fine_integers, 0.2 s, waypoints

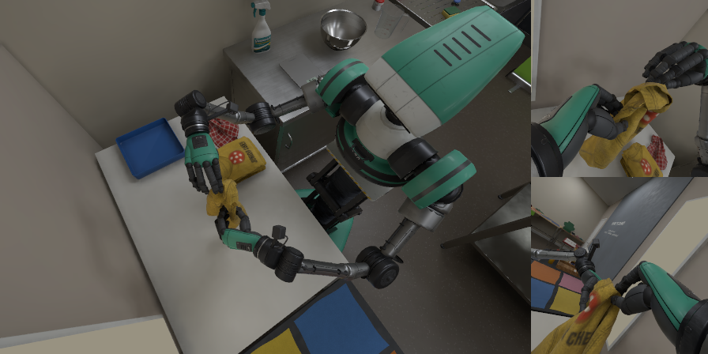R 558 -84 1318, 19 64 -75, 21 72 66, 0, tips 17 36 124, 21 51 126, 8 49 126, -13 47 122, -28 49 110. L 552 -48 1227, -26 -89 -37, -95 30 -5, 9, tips 15 -33 124, 21 -58 126, 4 -56 126, -13 -56 122, -28 -59 109. Base. Camera 621 179 1916, -27 -34 -90, -84 54 5
55752,-8367,131795,4045,28193,10689,0,1656,3560,12450,2113,5057,12573,811,4916,12633,-1252,4740,12206,-2768,4893,10962,55152,-4822,122685,11947,-16769,8645,915,1531,-3287,12429,2108,-5817,12559,417,-5587,12580,-1265,-5570,12151,-2755,-5897,10945,0,0,0

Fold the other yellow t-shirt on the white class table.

55739,-8356,131818,4038,28193,10691,53,1933,6851,10925,1885,2945,11541,517,3837,12004,-1249,4782,12199,-2767,4887,10961,55141,-4803,122689,11950,-16773,8645,21,1531,-3687,12429,2108,-5217,12559,417,-4987,12580,-1265,-5070,12151,-2755,-5298,10945,-1,1,-5
